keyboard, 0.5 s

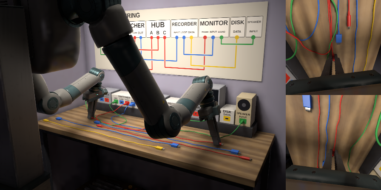R 309 495 1096, 25 96 -12, 54 -3 84, 10. L -314 494 1489, -22 96 17, -54 3 -84, 10. Base. Camera 515, -1 24 97, 100 3 0

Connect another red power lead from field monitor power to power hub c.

R> d6 r63 w53 i10 q10 l5 x10 L> d67 r61 w18 i8 e11 l7 x10
